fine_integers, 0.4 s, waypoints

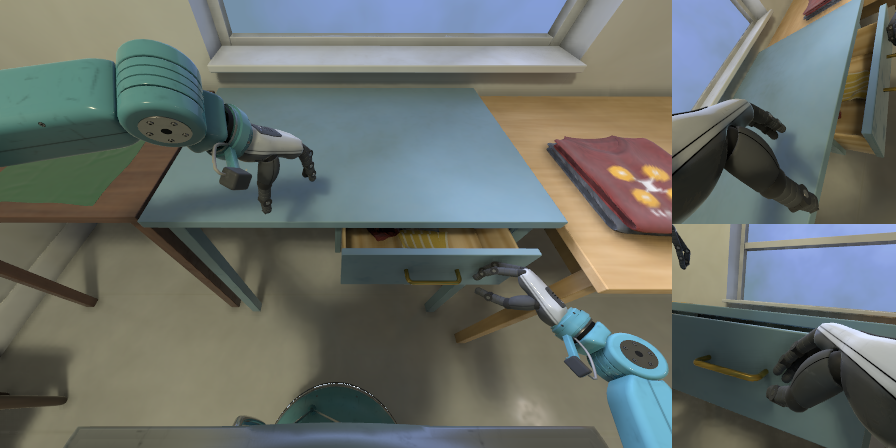R 403 -324 702, 35 69 -64, 88 0 48, 15, tips 15 32 124, 21 62 125, 4 62 126. L 500 83 902, 0 0 -100, -77 64 0, 90, tips 15 6 124, 21 -100 126, 4 -99 125. Base. Head 0 54. Camera 204 0 1209, 58 0 -81, 0 -100 0
40289,-32402,70195,-16996,-20849,-12403,1507,1507,3172,12399,2107,6157,12496,387,6200,12563,50036,8313,90229,-13270,28455,-2,9021,1511,575,12423,2092,-9966,12589,398,-9927,12536,0,0,0,-7,9487

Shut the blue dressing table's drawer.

46975,-32523,69873,-17194,-21058,-12471,1609,1464,3122,12380,2106,6217,12478,330,6419,12595,50080,8302,90206,-13291,28448,8,8965,1520,563,12407,2085,-9894,12551,403,-9913,12549,-5,4,0,15,9478
